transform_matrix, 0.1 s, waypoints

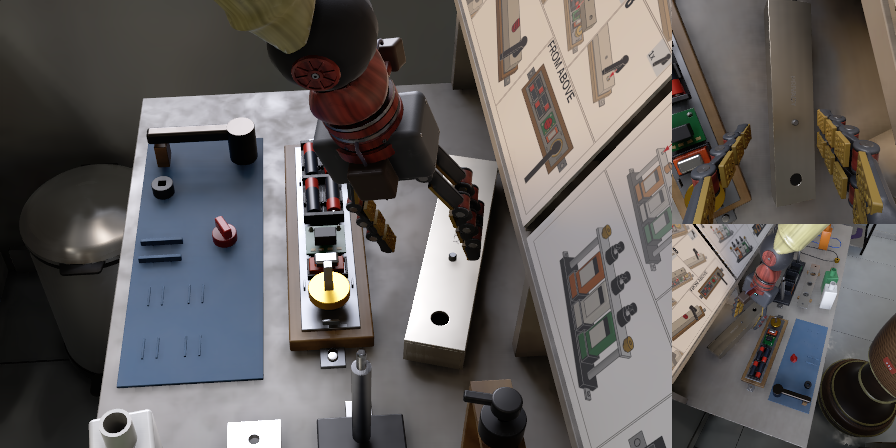R 648 -296 67, 36 -8 -93, 60 -75 30, 74. Camera 219 -725 707, 42 56 -72, 79 -62 -2
matrix: 0.720 0.595 0.358 0.648 0.659 -0.747 -0.083 -0.296 0.218 0.296 -0.930 0.067; gripper: 0.074

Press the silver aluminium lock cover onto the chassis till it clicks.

matrix: 0.718 0.600 0.352 0.648 0.664 -0.743 -0.087 -0.295 0.209 0.297 -0.932 0.067
